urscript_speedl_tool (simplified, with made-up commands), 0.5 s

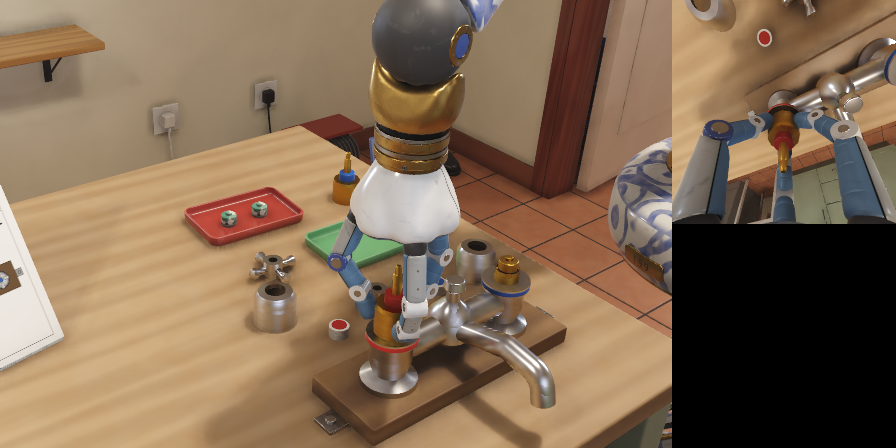R 72 460 648, 0 100 -1, 94 0 -33, 29, tips 0 -22 146, 19 10 146, -20 12 146. Camera 556, 2 50 87, 100 -4 0

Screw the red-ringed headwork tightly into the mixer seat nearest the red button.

speedl(in_tool([0.000, -0.002, 0.000, 0.00, 0.01, 1.94]), a=5)
rq_move(229)
set_thumb([0.000, 0.000, 0.000])
set_index([0.000, 0.000, 0.000])
set_middle([0.000, 0.000, 0.000])
